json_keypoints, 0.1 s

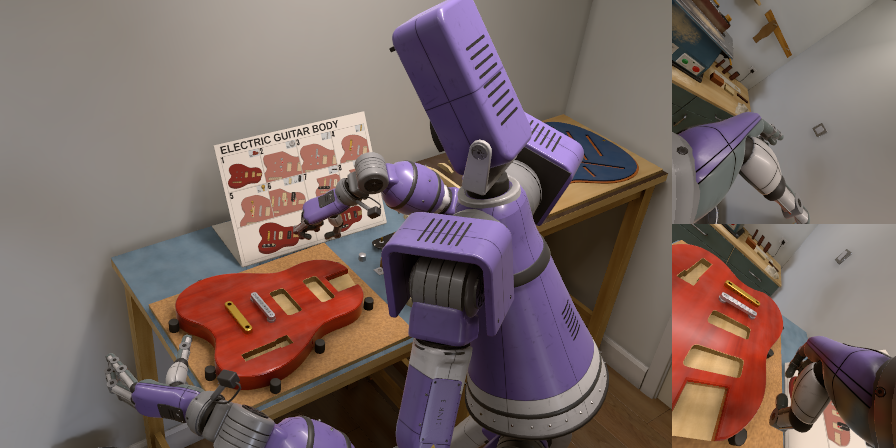R 458 -182 128, 14 -19 -97, 81 58 0, 16, tips 18 26 106, 17 69 108, 6 44 74, -10 40 66. L 430 432 309, 72 -70 1, -69 -71 12, 96, tips 15 12 123, 21 -106 124, 4 -106 125, -13 -107 122. Base. Camera -185 1080 1181, 35 -74 -58, -89 -46 5
{"right": {"points": [441.1, -159.3, 244.5, 443.6, -192.3, 127.8, 472.6, -171.5, 127.9], "thumb": [17.6, 25.7, 106.1], "index": [17.2, 69.0, 107.5], "middle": [5.7, 43.7, 74.3], "ring": [-9.9, 40.2, 66.0]}, "left": {"points": [344.3, 515.4, 308.4, 390.4, 390.6, 316.1, 470.5, 473.2, 301.9], "thumb": [15.0, 12.0, 123.1], "index": [21.1, -105.6, 124.2], "middle": [4.0, -106.2, 125.3], "ring": [-12.5, -106.9, 121.5]}, "base": [0.0, 0.0, 0.000]}

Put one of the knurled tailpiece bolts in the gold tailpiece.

{"right": {"points": [413.9, -205.5, 241.4, 411.3, -233.5, 123.4, 440.8, -213.9, 123.4], "thumb": [17.1, 25.4, 105.8], "index": [17.1, 69.0, 107.6], "middle": [5.6, 43.7, 74.4], "ring": [-9.9, 40.2, 66.6]}, "left": {"points": [344.3, 515.3, 308.4, 390.4, 390.5, 316.1, 470.5, 473.2, 301.8]}, "base": [-0.1, -0.2, 0.000]}
